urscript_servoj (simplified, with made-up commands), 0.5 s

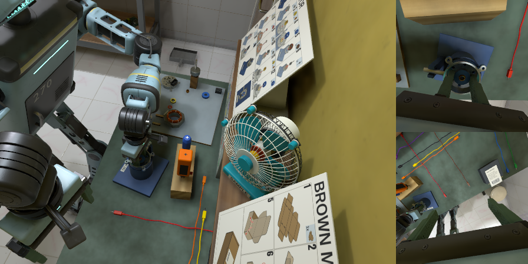R joints 149 52 -103 69 -74 115 -153, 497 -438 424, 0 -1 -100, -16 -99 1, 110. L joints 103 -5 -88 74 82 -90 75, 460 -102 105, 1 0 -100, -6 -100 0, 33. Torso joints 456. Base. Camera 727 -528 943, -11 58 -81, 95 30 9
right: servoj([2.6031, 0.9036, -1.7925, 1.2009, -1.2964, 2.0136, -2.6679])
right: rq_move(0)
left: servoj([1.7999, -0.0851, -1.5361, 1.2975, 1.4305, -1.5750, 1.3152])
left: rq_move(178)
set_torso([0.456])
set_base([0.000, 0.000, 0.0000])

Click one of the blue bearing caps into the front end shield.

right: servoj([2.6147, 0.8994, -1.7889, 1.1913, -1.2973, 2.0220, -2.6718])
left: servoj([1.8162, -0.0838, -1.5579, 1.3033, 1.4474, -1.5600, 1.3226])
left: rq_move(200)
set_torso([0.453])
set_base([0.000, 0.000, -0.0001])
